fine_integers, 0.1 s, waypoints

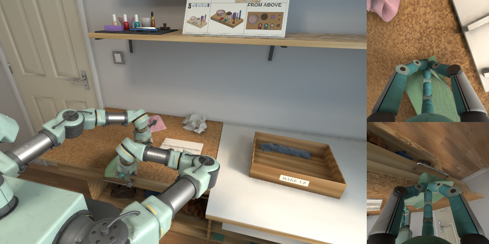R 470 9 24, 35 38 -86, -13 92 36, 4, tips 0 -11 146, 8 5 145, -8 5 146. L 706 22 25, 40 16 -90, 8 -99 -14, 3, tips 0 10 146, 8 -5 146, -7 -6 146. Base. Camera -141 -421 666, 85 22 -47, 25 -97 1
46958,888,2429,-830,27110,5466,395,0,-1062,14614,834,513,14548,-810,500,14565,70634,2231,2471,-29221,-772,-6289,298,0,958,14639,825,-501,14563,-701,-601,14592,0,0,0

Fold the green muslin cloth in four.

46880,516,2835,-1555,26785,6013,2450,0,-2310,14623,2006,1140,14642,-2026,1170,14665,70551,2013,3346,-29214,-763,-6297,2073,0,2119,14627,1852,-1068,14641,-1838,-1027,14669,14,8,5
